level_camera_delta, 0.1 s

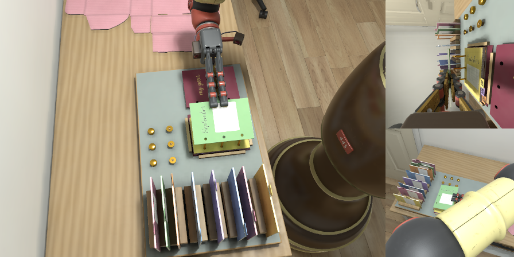R 73 676 393, 12 19 -97, -2 98 19, 3. Base. Camera 1555, 1 91 42, 100 -1 0

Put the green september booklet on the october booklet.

R500505500500500500497 B500500500
